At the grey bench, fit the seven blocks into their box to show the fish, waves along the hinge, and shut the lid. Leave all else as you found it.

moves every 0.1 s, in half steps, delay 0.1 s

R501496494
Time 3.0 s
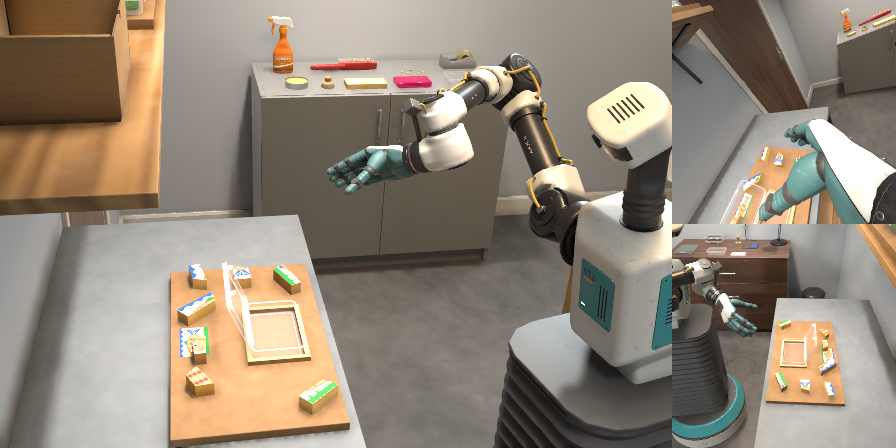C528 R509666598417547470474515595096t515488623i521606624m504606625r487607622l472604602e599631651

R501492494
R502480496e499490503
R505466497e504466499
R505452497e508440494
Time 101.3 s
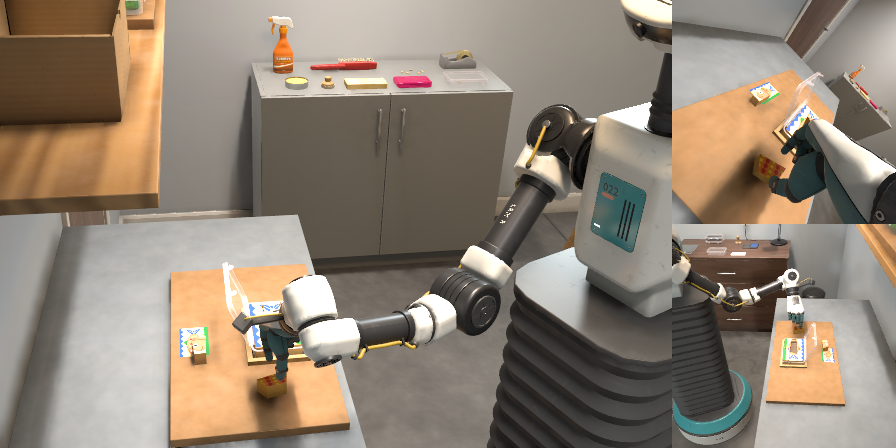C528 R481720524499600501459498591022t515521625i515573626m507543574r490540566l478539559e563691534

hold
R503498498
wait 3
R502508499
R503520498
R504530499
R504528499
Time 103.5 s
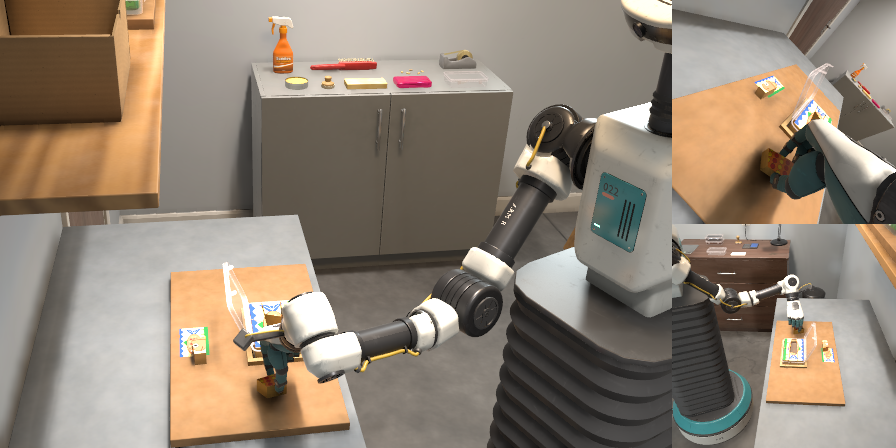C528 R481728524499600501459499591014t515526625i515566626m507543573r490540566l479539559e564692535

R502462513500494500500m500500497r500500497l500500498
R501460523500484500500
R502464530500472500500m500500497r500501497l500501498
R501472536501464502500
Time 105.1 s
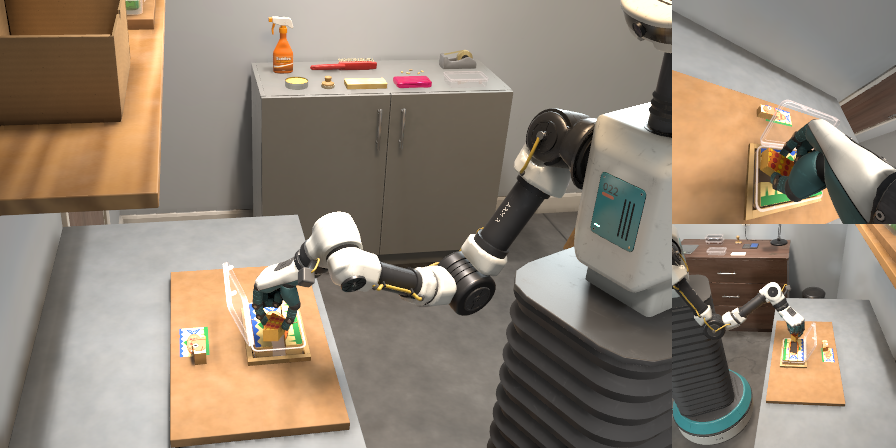C528 R480716551498600501404498528014t515526624i516566626m507544566r490542559l478540553e569705573

R501496543500458500500
R501498543500460500500
R501502540498462501500
R501506536498466501500
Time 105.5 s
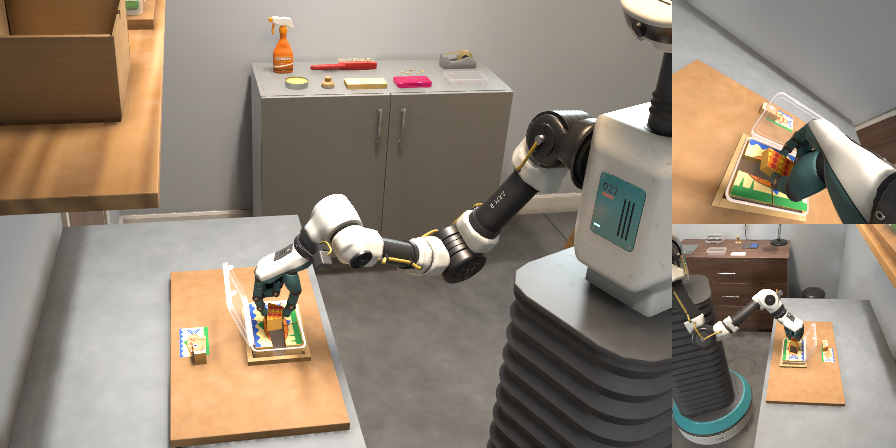C528 R479716560498600501400498500014t515526624i516566626m507544566r490542559l478540553e569701596

R501508523499474498500
R500502510t502506499i500494498
R501498502500496500500
hold
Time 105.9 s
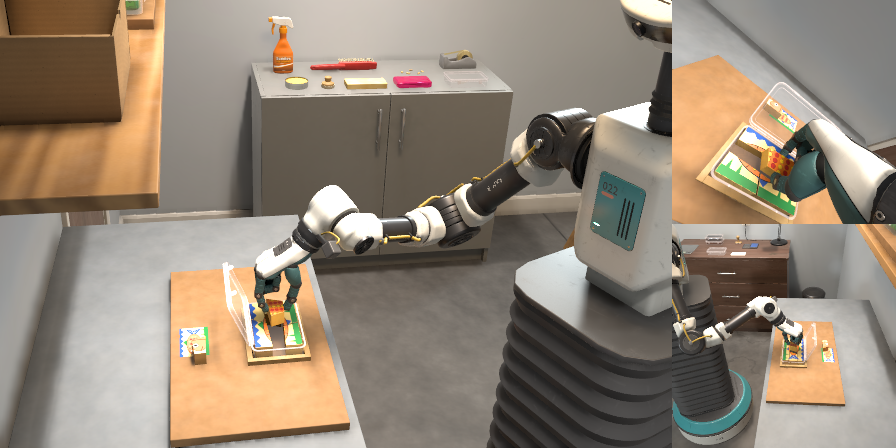C528 R479718566499600500402499482014t515526624i515566625m507544566r490542559l478540553e568693612

hold
R501502497500496500500
R501508497503494501500
R501512497503494501500
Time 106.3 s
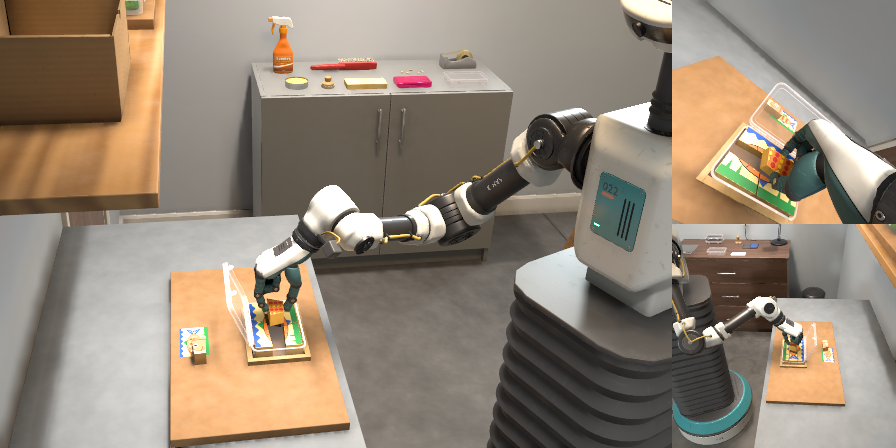C528 R479718565498600500402498482014t517526624i515566625m507544566r490542559l478540553e569692613

R501512497
R502514499t499506499i501494499
R501518502503500501500
R501516502
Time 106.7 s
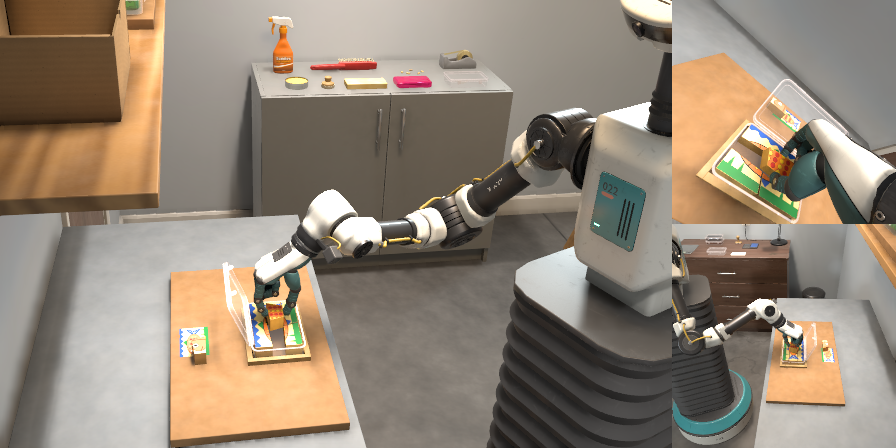C528 R479721565498600501402498479014t516526624i515566625m507544566r490542559l478540553e570694612

R501512502t500505499i501495499
R501506502t500502500i500498500
Rt501499500i500501500
Rt500497500i500503500
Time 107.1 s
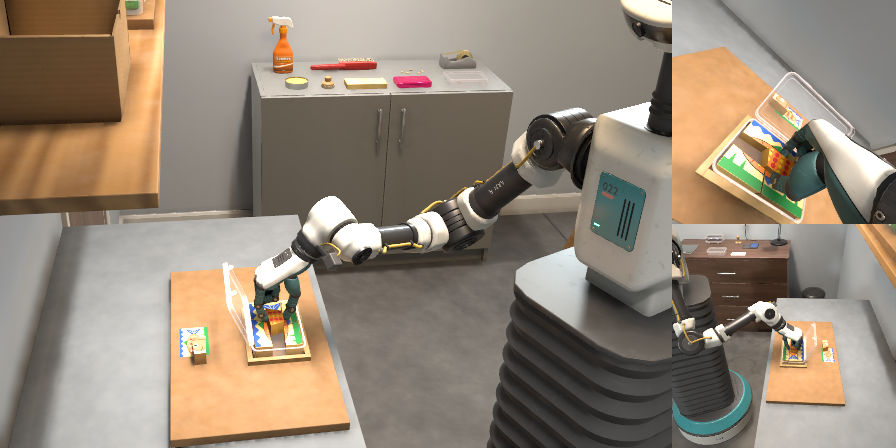C528 R479724566498600502402498479015t516526624i515566626m507544566r490542559l478540553e571695611

Rt500495500i500504500
Rt500496500
hold
Rt500497500
